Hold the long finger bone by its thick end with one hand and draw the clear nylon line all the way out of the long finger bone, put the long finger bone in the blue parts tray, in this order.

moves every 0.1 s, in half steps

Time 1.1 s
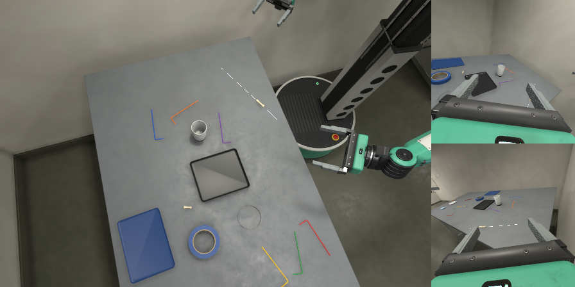C570 R551711461442523422421507561110e674694526 L577689315408523532532497595110e710674342

R501498503 L502498504
B501502499
B505509497
B510518494
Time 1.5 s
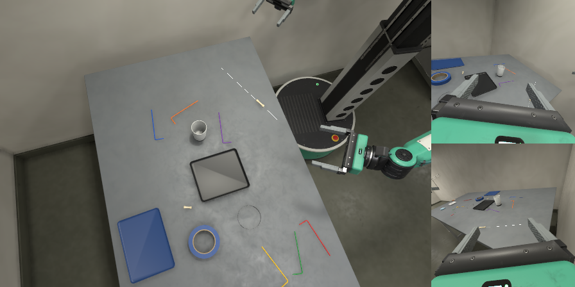C570 R551711461441523422421507561110e674694524 L576688315408523532532497595110e709674341

B515527491
L496504491 B519534488
B523542485
L499500497 B527548483
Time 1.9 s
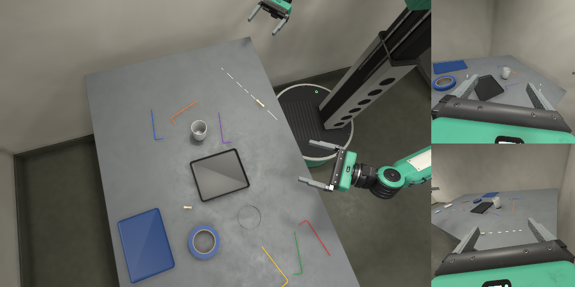C570 R545711450439523424423507564110e670694509 L566689303409523535535497594110e699674324

B530553481
B532557479
R500500500 B534559478
B534561478
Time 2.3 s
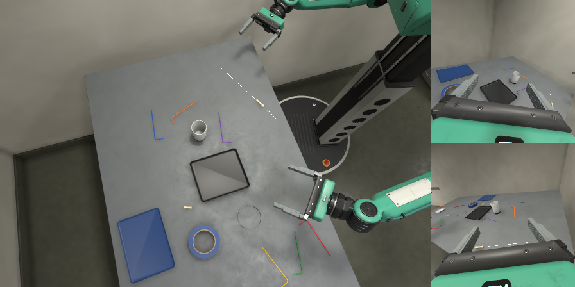C570 R534711429434523429428507569110e664694484 L544689282412523541542497591110e682674298

B534561479
B533559479
B532556480
B529552481
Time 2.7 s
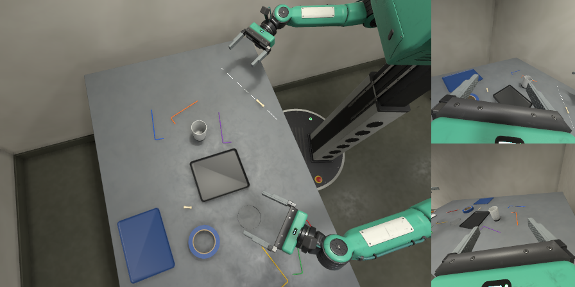C570 R522711411430523433432507573110e656694458 L524689263415523547547497588110e662674271

B526547483
B523540486
B519533489
B514525491
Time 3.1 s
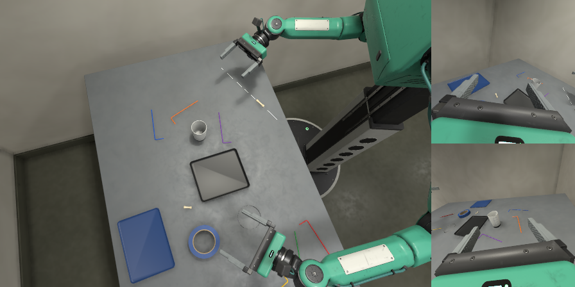C570 R514711400427523436435507576110e649694440 L510689252416523550551497586110e647674253

B508516494
B504507497
hold
hold
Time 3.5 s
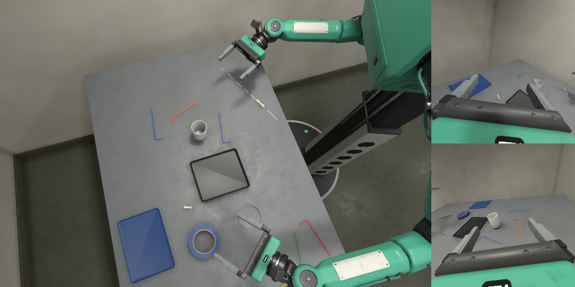C570 R513711399426523436436507576110e647694436 L507689251417523551551497586110e643674248

hold
hold
hold
hold
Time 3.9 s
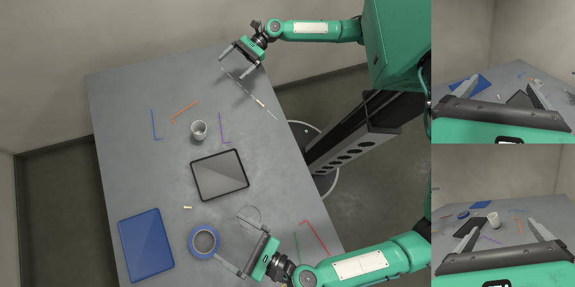C570 R513711398427523436436507576110e647694436 L507689250417523551551497586110e643674248

hold
hold
R509502503503492503494 L512504527499502497494
R515506501508484507487 L520512551495504496488
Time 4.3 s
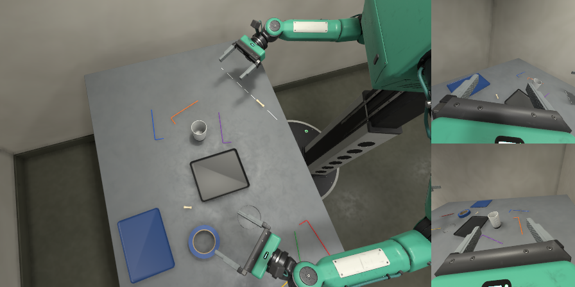C570 R514712398429523434433505574097e647694437 L508690254418524551552497585099e643674249

R522512503512476508500 L530520578494504494500
R526514505513474511493 L538524598494506494495
R529516508515472512500 L541526607494506494500
R529516508515472512493 L542528606492506493494
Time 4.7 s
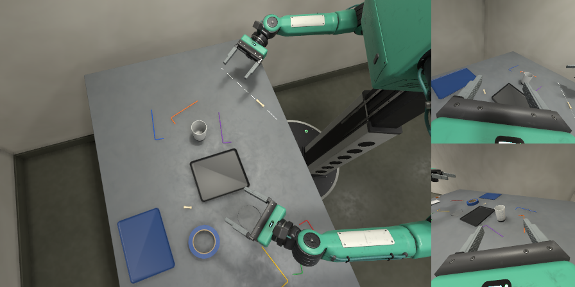C570 R519715399440526424420492560083e645693447 L515696274421531553555498584087e651673252

R527516507515472512500 L542532604493506491500
R527518507515472512494 L542534604494506492494
R527518507513470511500 L542534604494506494500
R527518507513470511493 L542534604492508493494
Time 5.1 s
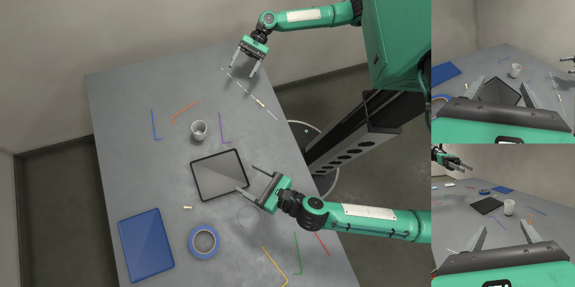C570 R524719400455530416411479540070e642692456 L524703296425538554558500581075e657672255

R526520509515472512500 L541536601492508493500
R526520509516472510493 L541538601494506492494
R525522509516472510500 L541538601494506492500
R525522509515472512494 L541538601493506491494
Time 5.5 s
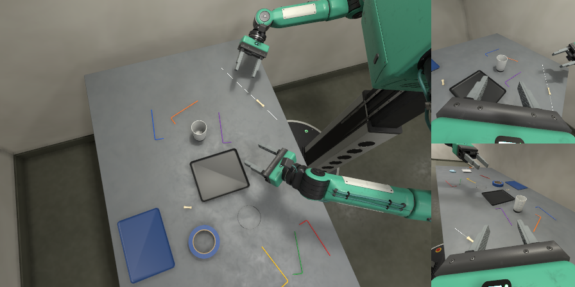C570 R529724402470537412407468519057e638691464 L532711318430545555562500578063e661676267

R525522507515472512500 L542540599492506493500
R524524504513472511493 L542540599494508494494
R521524505515472512500 L542542599494508492500
R522524503515472512493 L540544599493506491495
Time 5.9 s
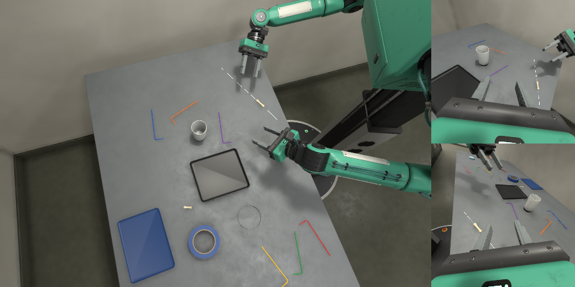C570 R533728403483543411408460499050e633689470 L539719336434550556565501576057e665680285

R520526503516472510500 L539546596493506491500
R521528501516472510494 L539546596494506492494
R517526500515472512500 L539548596494506492500
R516528497515472512493 L537550595492506493494
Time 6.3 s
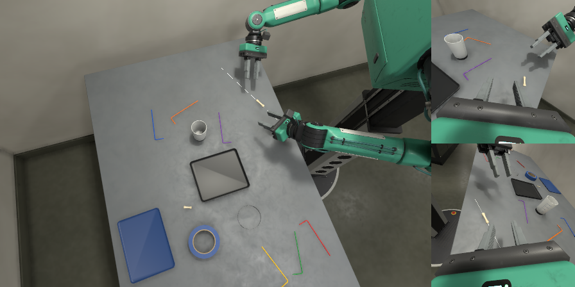C570 R538735404498553415415454473030e628688474 L548731360440558556569501573040e669680304

R515528494515472512500 L533554594492506493500e502498575
R515528494516472510500 L530556591494506492500e493500563
R510526495516472510500 L526554579494506492500e482506540
R508522494515472512500 L519552566494506492500e473514516
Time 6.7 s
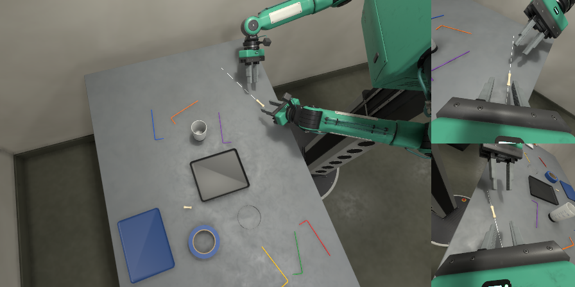C570 R540740403509561422425452454030e622688475 L553741377445563555571501570040e667680317

R506516494513476511500 L510546546494506494500e468520500
R506512494511482506500 L503536528495504496500e472518503
L500520513497502497500e483510505
R503500499502498501500 Le494504504
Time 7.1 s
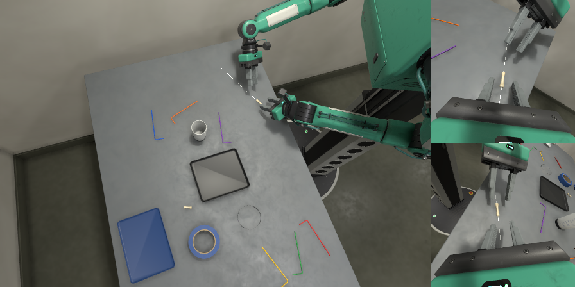C570 R540743402516567428435452441030e617688476 L553750385450567554573500568040e662684318

hold
hold
hold
hold
R501496496 L501498496
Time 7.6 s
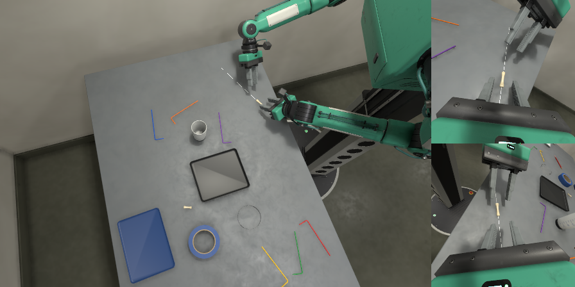C570 R541743402516567428435452441030e617688476 L553749385450567554573500568040e662684318

R502496494 L502498494
hold
R503498497
hold
hold
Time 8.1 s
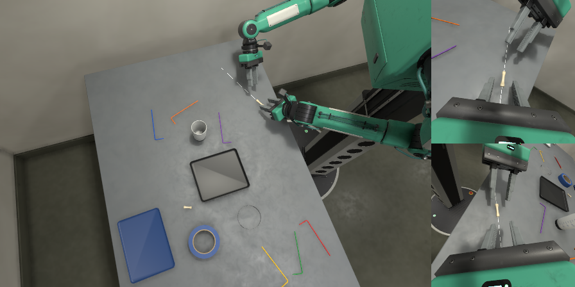C570 R541743402516567428435452441030e617688476 L553749384450567554573500568040e662684318

L502500501502500501486
L501504503
L499508502
L499508502
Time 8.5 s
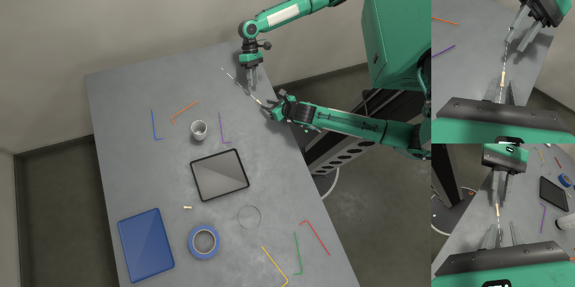C570 R541743402516567428435452441030e617688476 L553750385449567555573500568026e662684318

L499510502
L501510503
L499508502
L499508502
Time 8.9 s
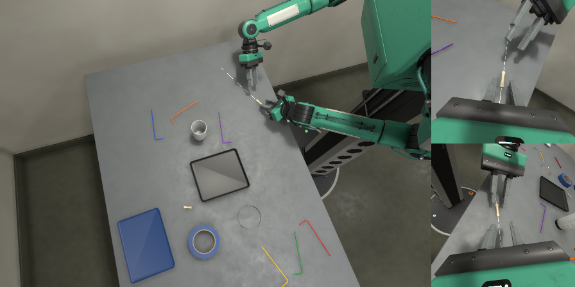C570 R541743402516567428435452441030e617688476 L553752385449567555573500568026e660685318

L500510500502500501500
L500510500
L500508500
L499508502
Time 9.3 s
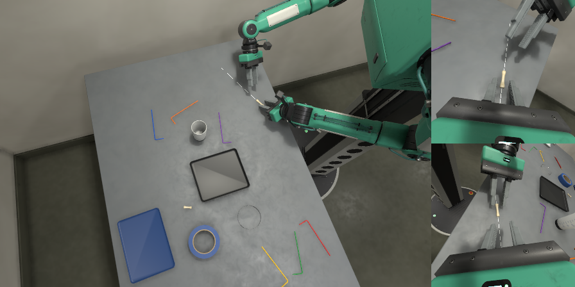C570 R541743402516567428435452441030e617688476 L552755386449566555573500568026e659686317

L499510502
L500508500
L500508500
L502510501
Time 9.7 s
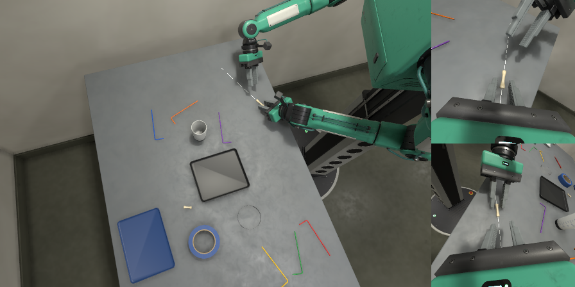C570 R541743402516567428435452441030e617688476 L552756387449566555573500568026e658686318

L503498499
hold
hold
hold
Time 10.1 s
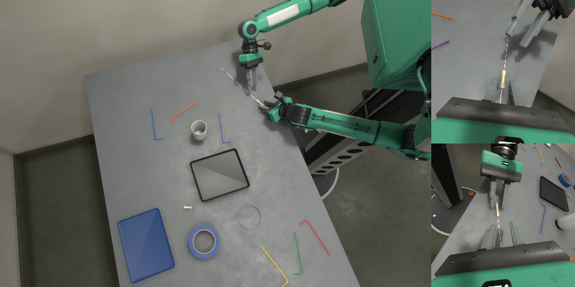C570 R541743402516567428435452441030e617688476 L552756387449566555573500568026e658686318

hold
hold
L503500497500500500482
hold
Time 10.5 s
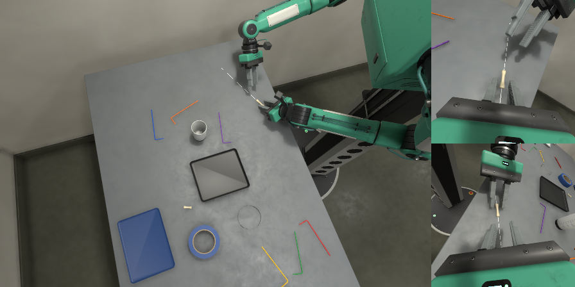C570 R541743402516567428435452441030e617688476 L552756387449566555573500568026e658686318

hold
hold
R503500497 L503494499
R505504491 L501484498500500500496
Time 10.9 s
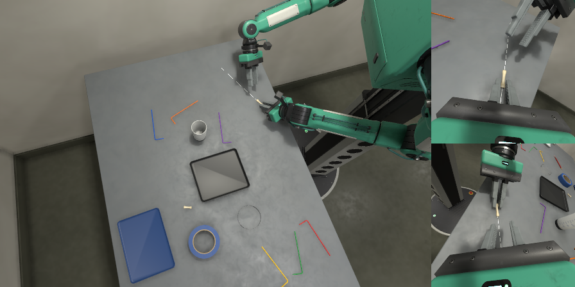C570 R541743402516567428435452441030e617688476 L552756386449566555573500568011e658686318

R505510485 L501474498
R504516482 L501466498e511494504
R500520481 L501466498e508496494
R499518485 L501472498e506498494
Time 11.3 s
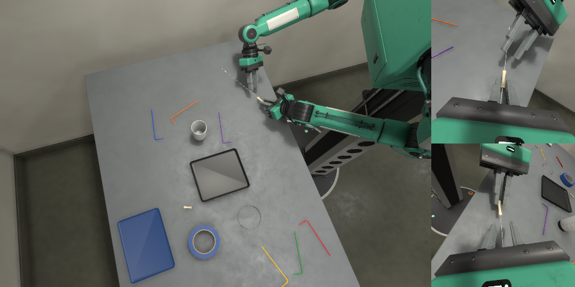C570 R541747399516567428435452441030e617689473 L552750387449566555573500568011e660685319

R497512490 L503480497
R499506496502498501500 L503490499
hold
hold
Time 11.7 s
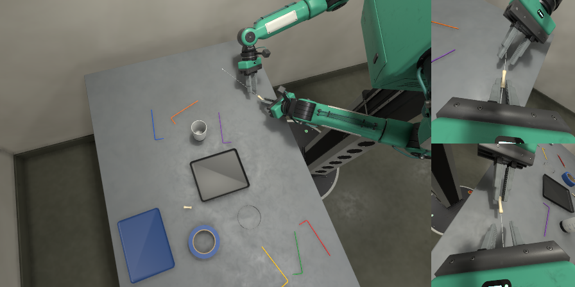C570 R541749398516568428436452440030e616690472 L552748387449566555573500568011e661685319

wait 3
L503498499
R504498499
hold
hold
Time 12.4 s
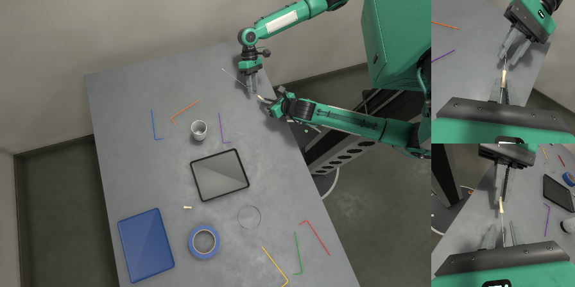C570 R541749398517568428436453440030e616690472 L552748387449566555573500568011e661685319

hold
R499506496500500500490
R499510491500500500470
R501508492
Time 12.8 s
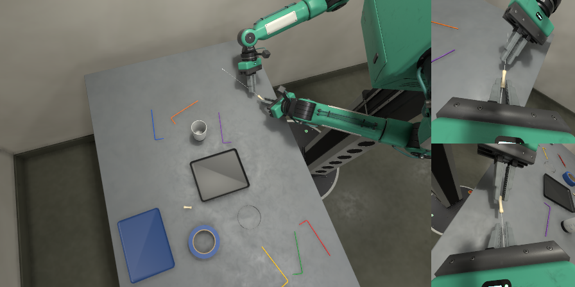C570 R541750397517568428436452440001e616690471 L552748387449566555573500568011e661685319

hold
hold
R500498500
R494498506
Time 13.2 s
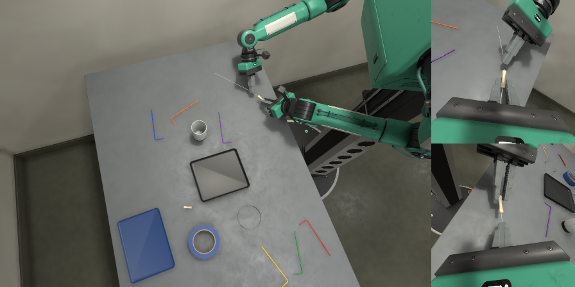C570 R541750397517568428436452440000e615690471 L552748387449566555573500568011e661685319

R484498516
R476498528
R466498537
R459498545
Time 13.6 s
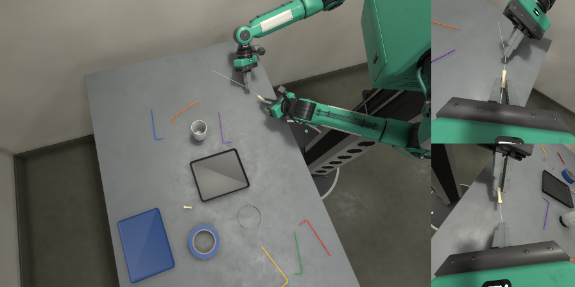C570 R536750401517568428436453440000e612689472 L552748387449566555573500568011e661685319

R454500552
R454498554
R452498553
R453498551
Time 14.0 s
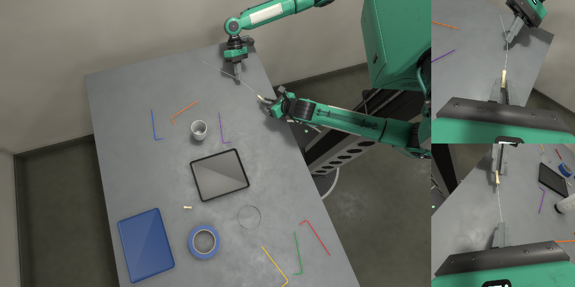C570 R525750414517568428436452440000e603687475 L552748387449566555573500568011e661684319

R453500549
R460508543
R468514538
R478516526
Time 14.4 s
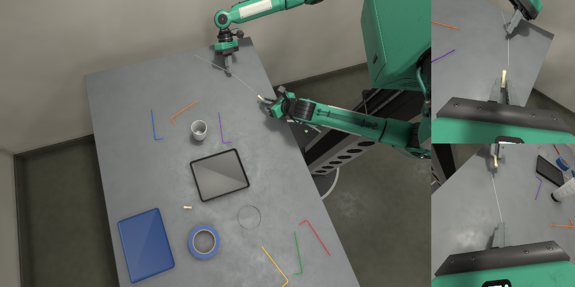C570 R516752424517568428436452440000e595685475 L552748387449566555573500568011e661684319

R486512516
R494506506
hold
hold
hold
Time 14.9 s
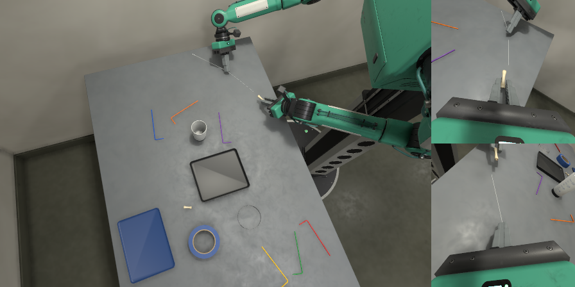C570 R514754426517568428436452440000e592685474 L552748387449566555573500568011e661684319

R501498498500502500515 L488486481500496500500
L470474458500490500500
L453466435500486500500
R503494499 L439464420501484503500e484510486
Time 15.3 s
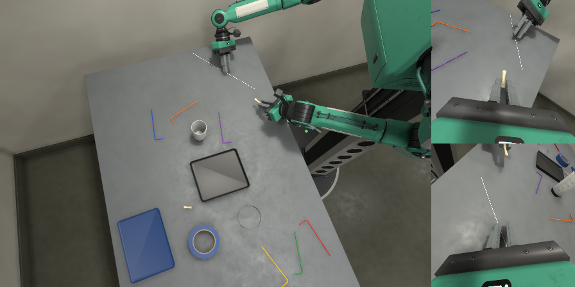C570 R514754426516568428435452441015e593685474 L546743379446566552569500572011e661685319

R503478499 L432468411501482503500e473516480
R501458498500500500512 L430474408499482502500e469518481
R501436503 L428478407499482502500
R500420506500500500511 L430482408499482502500
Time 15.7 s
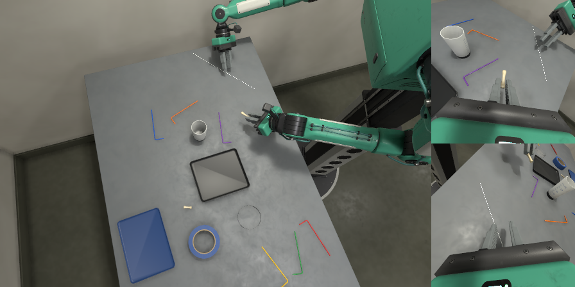C570 R514746426516568428435452441027e594684477 L531738360439566545559500580011e655688314

R500412513 L430484408501482503500
R499414515500498500512 L428486407499484502500e453522477
R499428516 L429488405500484500500e448522473
R495446513 L429492405500482500500e447520477
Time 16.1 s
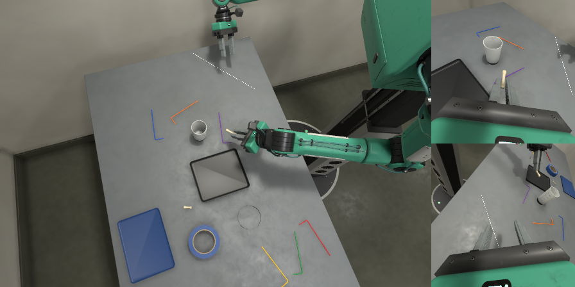C570 R513729430516568429435453440050e596680484 L516735340434565537549500587011e645693309

R498470506 L429494405499482502500
L429496405499482502500
L431496406501482503500
L431498406499482502500e440512473
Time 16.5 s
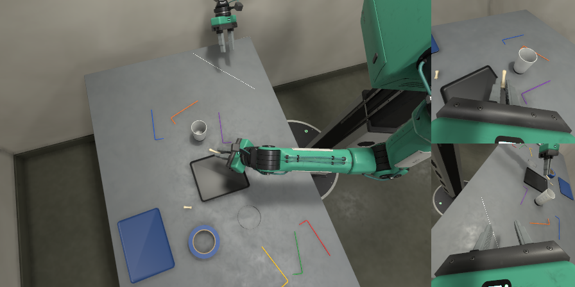C570 R513726431517568428435453440050e596679485 L501734321429564529538500593011e633696305

L432500404499482502500
L430502404500482500500
L431504406500484500500
L430506408499484502500e431504474
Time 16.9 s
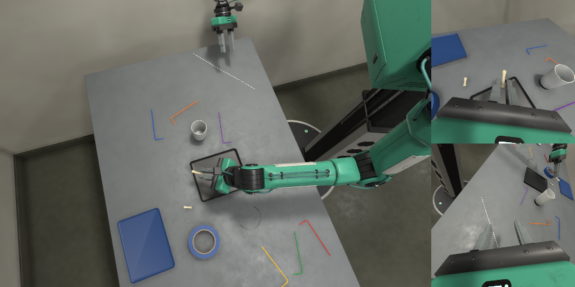C570 R513726431517568428435452440050e596679485 L487734303426564521527500596011e620698299

L433508407499482502500e431500472
L433508407499482502500e428498475
L431510406499482502500e424494476
L431514406499482502500e422492475
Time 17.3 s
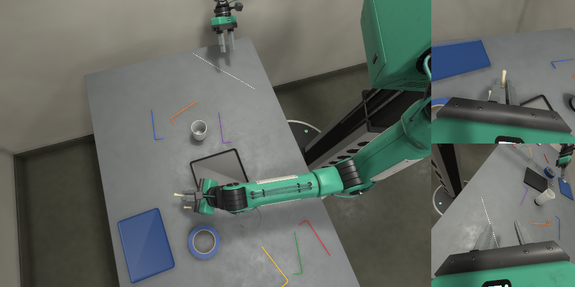C570 R513726431517568428435453440050e596679485 L470737281423563510513500599011e605697293

L433518407500482500500e420488474
L434520409500482500500
L434524409499482502500
L437530413499482502500
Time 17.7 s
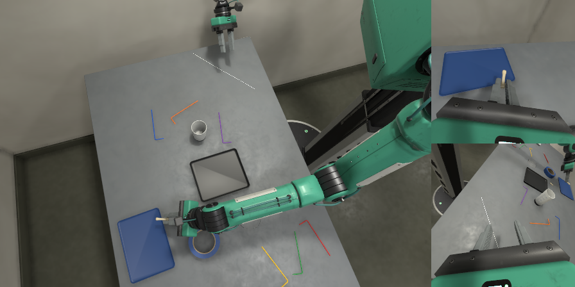C570 R513726431517568428435453440050e596679485 L457741264422562502502500600011e588694287

L445534421500482500500
L453534433500484500500
L465532450499486502500
L475530464499488502500
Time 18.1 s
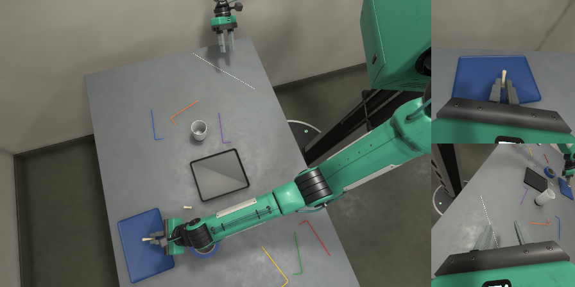C570 R513726431517568428435453440050e596679485 L446748248422562493490500600011e572688283

L485524476
L493516485
L498508493
hold
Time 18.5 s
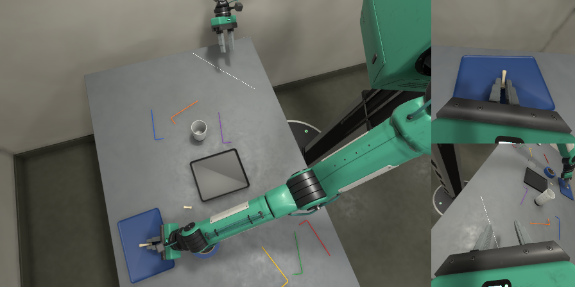C570 R513726431517568428435453440050e596679485 L442753243422561489486500599011e566684280

hold
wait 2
R502498501
L503498503
R501498503
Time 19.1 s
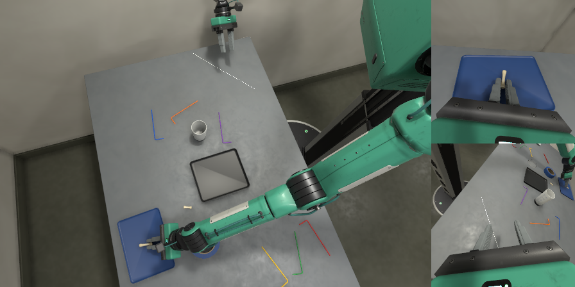C570 R513726431517568428435453440050e596679485 L442753243422561489486500599011e566684281

hold
R502498501 L502496501
hold
L502498501
L502502501
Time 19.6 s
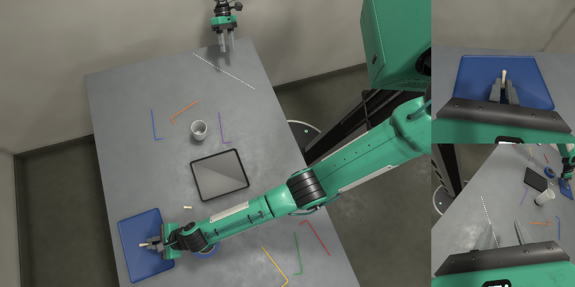C570 R513726431517568428435453440050e596679486 L442753243422561489486500599011e566684281

L502504501
L503506499e491492490
L503506499e491490490
L503506499e489492494
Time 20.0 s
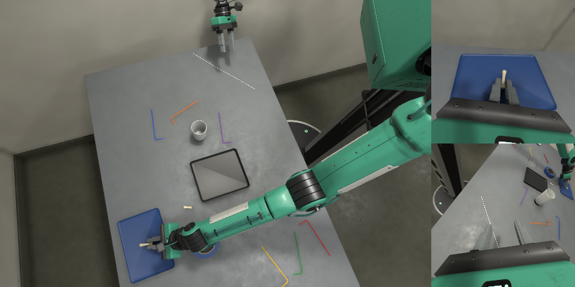C570 R513726431517568428435453440050e596679485 L442755243421561489486500599011e566684279

L502498501
hold
L502498501
hold
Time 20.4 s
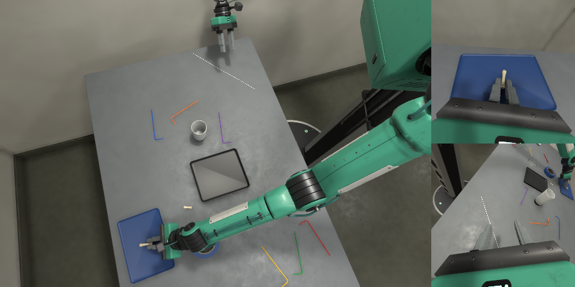C570 R512726431517568428435453440050e596679485 L442755243422561489486500599011e565684280

hold
hold
L504496501500500500520
hold
L502494501
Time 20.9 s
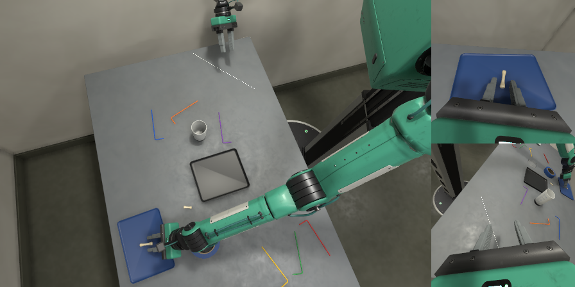C570 R513726431517568428435453440050e596679486 L442755243422561489486500599031e566684280

L502490501
L502476501
L506458500500500500510
L516430501
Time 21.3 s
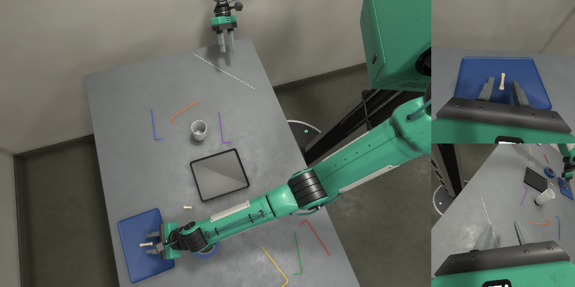C570 R512726431517568428435453440050e596679486 L442750243422561489486500599041e568686281

L528408505500500500509e539528539
L545400505e541530559
L557408507500500500510e540526561
L555430506
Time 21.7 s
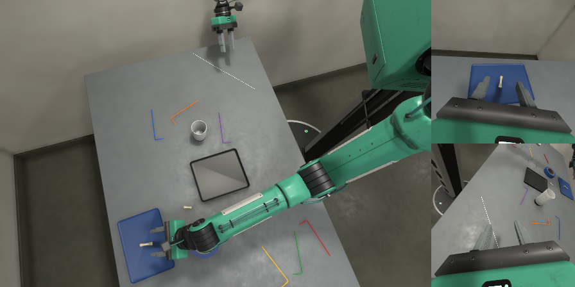C570 R513726431517568428435453440050e596679486 L451731245422561489486500599060e578692292

L545452505
L527476501
hold
L500498500
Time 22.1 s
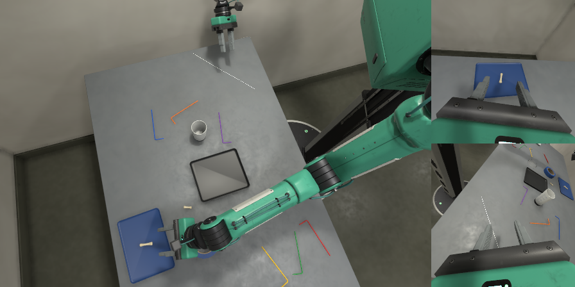C570 R513726431517568428435452440050e596679485 L457725245422561489486500599060e583694294

hold
hold
hold
hold
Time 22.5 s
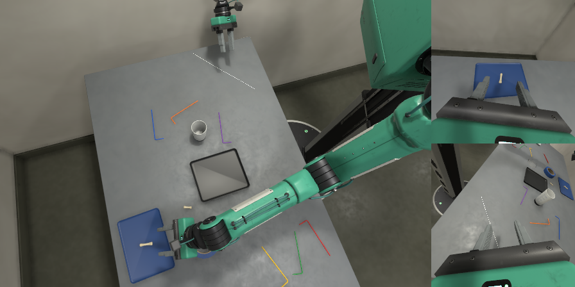C570 R513726431517568428435453440050e596679485 L457725245422561489486500599060e583694294

hold
hold
hold
hold
